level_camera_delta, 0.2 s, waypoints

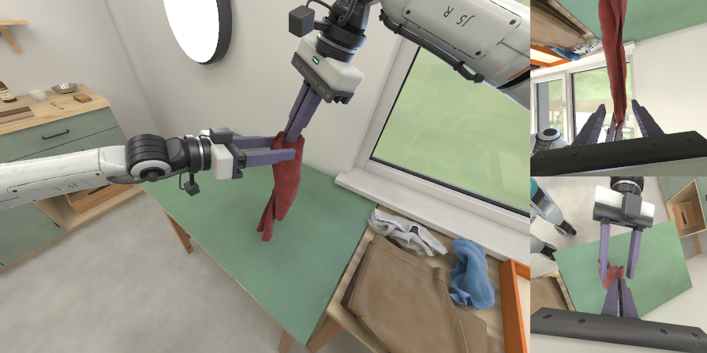R 57 209 380, -29 95 15, -36 -25 90, 5. L 35 239 373, 87 21 45, -47 8 88, 60. Base. Head 0 41. Camera 629, 0 66 75, 100 0 0

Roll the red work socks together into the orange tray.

R500500500500499500495 L517504509499502499500 B500500500
